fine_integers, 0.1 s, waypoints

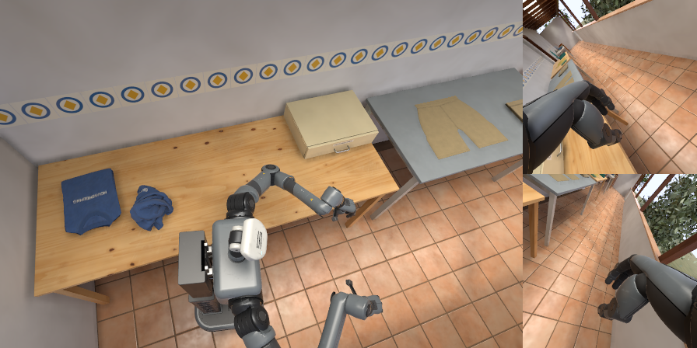R 567 -200 1091, 0 1 -100, 100 1 0, 40, tips 16 18 123, 26 75 124, 6 75 125, -15 75 121. L 571 195 1097, 1 1 -100, -100 0 -1, 40, tips 17 -19 123, 26 -75 125, 6 -75 124, -15 -75 121. Base. Camera 22 -264 2379, 12 48 -87, 99 -11 8
56665,-19952,109082,-22118,-22245,-74,4050,1619,1791,12343,2606,7454,12437,560,7527,12466,-1510,7494,12056,57111,19544,109690,-22101,22191,-12,3986,1668,-1876,12329,2610,-7512,12467,560,-7513,12423,-1513,-7538,12107,0,0,0

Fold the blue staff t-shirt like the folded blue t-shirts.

56733,-19886,109060,-22130,-22308,-119,4067,1627,1802,12364,2584,7459,12434,560,7504,12406,-1544,7492,12053,57110,19711,109670,-22195,22092,-59,3920,1680,-1951,12330,2606,-7487,12465,560,-7440,12418,-1541,-7542,12104,-755,-29,811
